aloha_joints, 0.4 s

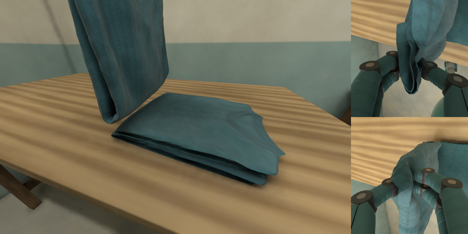R joints 128 39 -68 53 -72 88 -24, 633 -1 348, 15 38 -91, -31 -86 -41, 3, tips 0 -14 145, 12 7 146, -12 5 147. L joints 152 47 -92 97 -64 109 -34, 434 94 360, 16 40 -90, -30 -85 -43, 3, tips 0 15 145, 12 -5 147, -12 -5 147. Torso joints 412. Base. Head -5 30. Camera 190 -8 187, 86 -8 -50, -9 -100 0
[2.655, 0.828, -1.603, 1.693, -1.117, 1.900, -0.596, 0.02, 0.000, 0.015, 0.145, 0.012, -0.005, 0.147, -0.012, -0.005, 0.147, 2.236, 0.682, -1.189, 0.918, -1.258, 1.537, -0.414, 0.03, 0.000, -0.014, 0.145, 0.012, 0.007, 0.146, -0.012, 0.005, 0.147, 0.412, 0.000, 0.000, 0.000, -0.088, 0.522]

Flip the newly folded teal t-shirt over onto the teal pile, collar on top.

[2.638, 0.807, -1.604, 1.721, -1.119, 1.872, -0.552, 0.00, 0.000, -0.001, 0.138, 0.012, 0.008, 0.140, -0.012, 0.007, 0.140, 2.200, 0.734, -1.187, 1.014, -1.262, 1.510, -0.385, 0.00, 0.000, 0.001, 0.138, 0.012, -0.004, 0.141, -0.012, -0.008, 0.141, 0.412, 0.000, 0.000, 0.000, -0.088, 0.521]
